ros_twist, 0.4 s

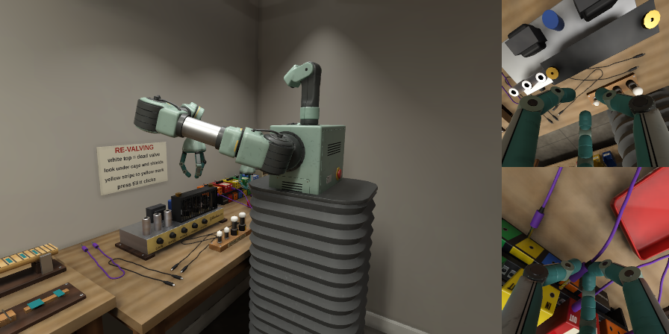R 547 -389 86, 5 1 -100, -22 98 0, 7, tips 0 -15 145, 8 8 143, -3 8 142. L 454 123 265, 0 0 -100, 4 -100 0, 31, tips 0 24 147, 20 -12 146, -20 -12 146. Base. Camera -317 886 482, 54 -82 -17, -84 -55 1

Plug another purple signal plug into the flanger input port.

right_twist: {linear: {x: 0.044, y: 0.000, z: 0.000}, angular: {x: 0.00, y: 0.03, z: 0.03}}
right_gripper: {position: 0.018}
right_thumb: {thumb_x: 0.000, thumb_y: 0.000, thumb_z: 0.000}
right_index: {index_x: 0.000, index_y: 0.000, index_z: 0.000}
right_middle: {middle_x: 0.000, middle_y: 0.000, middle_z: 0.000}
left_twist: {linear: {x: 0.000, y: 0.000, z: 0.000}, angular: {x: 0.00, y: 0.00, z: 0.00}}
left_gripper: {position: 0.032}
left_thumb: {thumb_x: 0.000, thumb_y: 0.000, thumb_z: 0.000}
left_index: {index_x: 0.000, index_y: 0.000, index_z: 0.000}
left_middle: {middle_x: 0.000, middle_y: 0.000, middle_z: 0.000}
cmd_vel: {linear: {x: 0.000, y: 0.000}, angular: {z: 0.000}}
